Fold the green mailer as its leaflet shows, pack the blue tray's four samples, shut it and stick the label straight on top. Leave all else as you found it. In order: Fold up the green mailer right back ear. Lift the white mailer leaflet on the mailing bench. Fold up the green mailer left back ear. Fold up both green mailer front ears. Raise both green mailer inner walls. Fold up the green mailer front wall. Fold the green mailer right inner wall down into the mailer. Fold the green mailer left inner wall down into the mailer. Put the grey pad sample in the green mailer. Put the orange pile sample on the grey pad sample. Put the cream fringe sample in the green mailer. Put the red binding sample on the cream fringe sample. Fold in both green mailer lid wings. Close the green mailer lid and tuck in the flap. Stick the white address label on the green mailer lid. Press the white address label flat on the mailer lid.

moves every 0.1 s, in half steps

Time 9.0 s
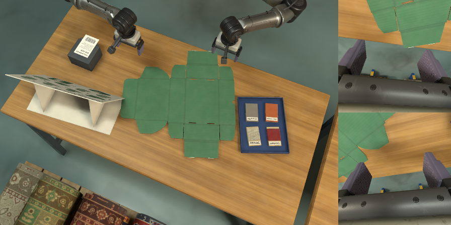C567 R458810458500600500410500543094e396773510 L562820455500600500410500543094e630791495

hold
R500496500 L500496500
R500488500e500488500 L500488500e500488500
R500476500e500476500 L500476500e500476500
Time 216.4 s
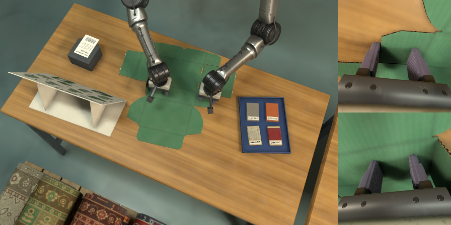C567 R490861431500600500403500524050e465778499 L544862420493600502403493524051e605806476

L492500502
L495496502
L495492502
L495484502
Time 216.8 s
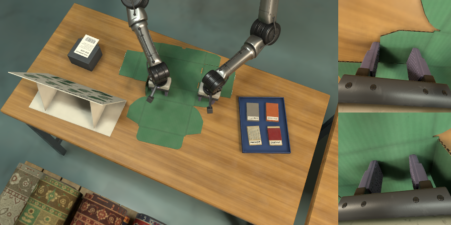C567 R489861430500600500403500524050e465778499 L543861420493600502403493524051e605806476

L495478502
L492472502501500503500
L487470502
L484466505502500505500
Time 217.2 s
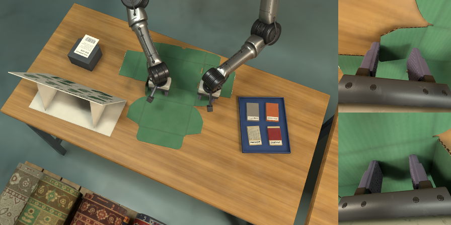C567 R489861430500600500403500524050e465777499 L542856420493600502403492524051e605806475

L485468503503500511500
L508486498505500516500
L533510493504500518500
L541528493504500518500
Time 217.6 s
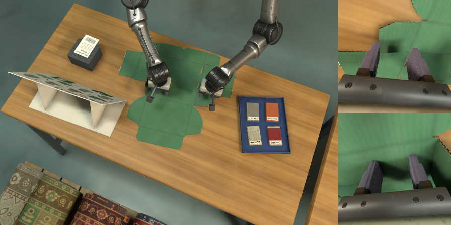C567 R489861430500600500403500524050e465778499 L544853419483599504404483524050e609806476

L526534494504500518500
L508532498502500513500
L499524502502500505500
L491514504
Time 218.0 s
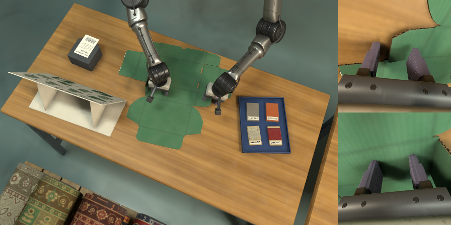C567 R489861430500600500403500524050e465777499 L547859419475597506406474523050e611807478

L486504504
L484500505
L484498505
L489488503
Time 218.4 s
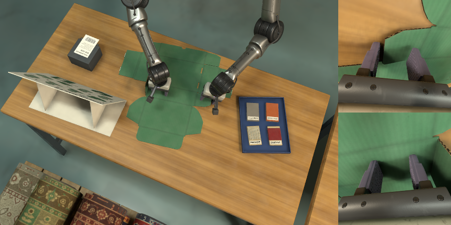C567 R489861430500600500403500524050e465777499 L544860420475597506406474523050e609807478

L492476502
L489464503
L481456506
L466450509501500503500
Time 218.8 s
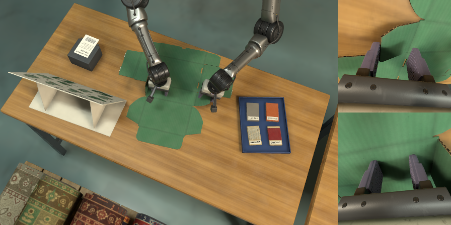C567 R489861430500600500403500524050e465777499 L541853420475597506406474523050e609807477

L452448513502500508500
L439456517504500514500
L431468517506500519500
L429486518505500521500
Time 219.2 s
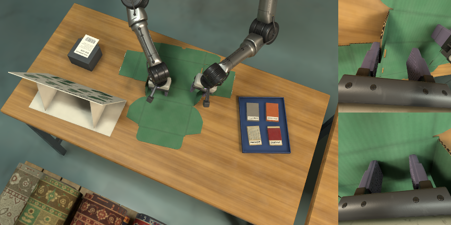C567 R489861430500600500403500524050e465777499 L530844423467594508409466522050e603807477

L430504519504500518500
L435526519503500511500
L444542515
L459552512
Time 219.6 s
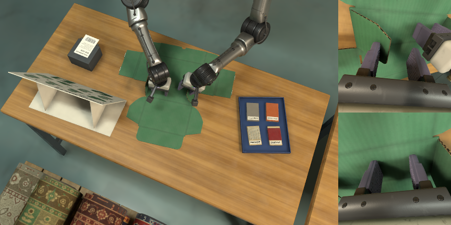C567 R489861430500600500403500524050e465778499 L516848426459591510412458521050e594808479

L474554506
L488536505
hold
L502502501
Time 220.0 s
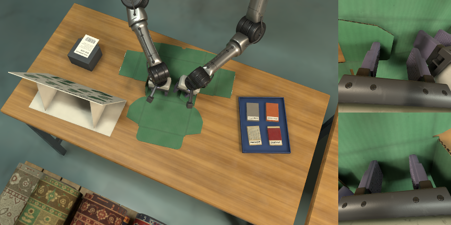C567 R489861430500600500403500524050e465777499 L513855427459591510412458522050e590808480

hold
R501504503 L502498501
R501498503 L507486499499500497500
R502490505 L517470498498500492500
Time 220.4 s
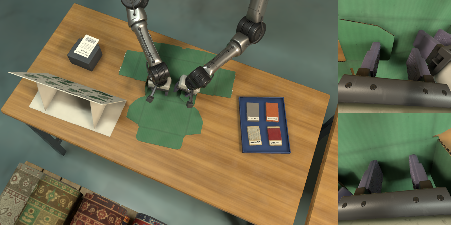C567 R489861431500600500403500524050e464778499 L513854427460591510412459522050e590808479

R505478516 L532452492495500484500
R506472531 L547438489494500478500
R509474555e435492528 L560440494493500476500
R513478573 L571454507494500474500
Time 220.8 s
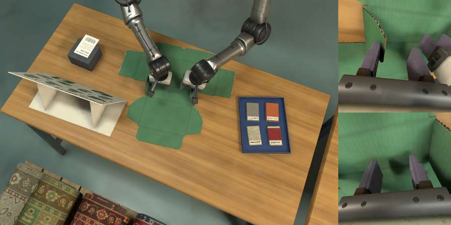C567 R491856437500600500403500524050e455776502 L522843426472596506407472523050e596807477

R515480586 L580478537496500475500
R512482586 L585498565498500478500
R496490591501500498500 L582512584498500483500
R478498595500500496500 L577520588497500485500
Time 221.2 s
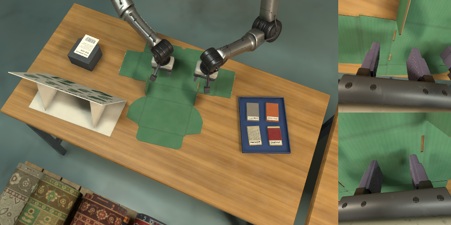C567 R493853452500600499403500524050e442777512 L537840434486599503404486523050e610809483

R460506599500500496500e428496573 L565530590
R449510602499500493500e429492580 L557540592500502496500
R447512601499500493500 L552546592
R447512601499500493500 L550548591501500498500
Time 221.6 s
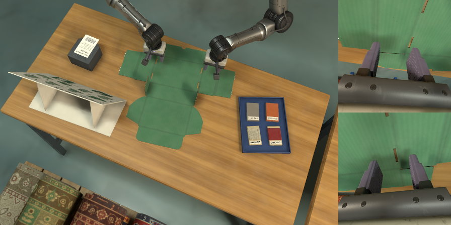C567 R483854475504600498403505524050e427775529 L551848455492600502403492524050e624811497

R453516595 L545550588
R457520583500500496500 L539550578
R474528552 L523546549
R489532519 L508540518
